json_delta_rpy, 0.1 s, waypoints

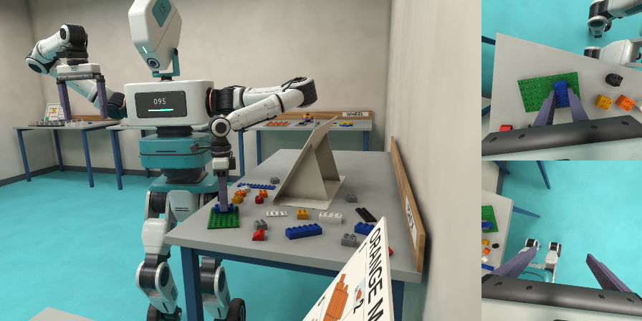R 319 -191 336, 0 0 -100, 0 -100 0, 128. L 320 272 31, 0 0 -100, -97 -22 0, 30. Base. Camera 1298 553 411, -95 -21 -22, -21 98 -5

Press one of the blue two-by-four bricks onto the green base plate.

{"right": {"position": {"x": 0.0, "y": 0.2, "z": 0.1}}, "left": {"position": {"x": 0.0, "y": 0.0, "z": -14.7}, "rotation": {"roll": 0.0, "pitch": 0.1, "yaw": 0.0}, "grip": 0.00}}
